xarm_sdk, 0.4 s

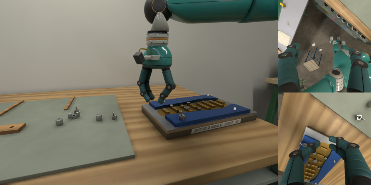R 406 -376 940, 0 0 -100, 100 7 0, 22, tips 0 -20 145, 12 19 147, -12 19 147. L 327 330 1317, 0 0 -100, 0 -100 0, 126, tips 0 75 145, 12 -74 147, -12 -74 147. Base. Head -46 16. Camera 173 -67 1066, 67 -69 -28, -72 -70 0
right.set_servo_cartesian([405.5, -376.1, 940.4, -179.9, -0.2, 93.8])
right.set_gripper_position(147)
right.move_thumb(0.0, -20.0, 145.2)
right.move_index(11.5, 19.0, 146.8)
right.move_middle(-11.5, 18.9, 146.6)
left.set_servo_cartesian([326.9, 329.7, 1317.2, 179.9, -0.2, 0.1])
left.set_gripper_position(850)
left.move_thumb(0.0, 75.1, 145.5)
left.move_index(11.5, -74.1, 146.5)
left.move_middle(-11.5, -74.1, 146.5)
base.move(0.0, 0.0, 0.0)
head.move(-45.8, 16.1)

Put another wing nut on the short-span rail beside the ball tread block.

right.set_servo_cartesian([490.7, -333.7, 939.0, -179.8, 0.0, 137.0])
right.set_gripper_position(150)
right.move_thumb(0.0, -19.9, 145.2)
right.move_index(11.5, 18.8, 146.8)
right.move_middle(-11.5, 19.0, 146.5)
left.set_servo_cartesian([326.8, 329.9, 1317.2, 179.8, -0.2, 0.0])
base.move(0.0, 0.1, 0.0)
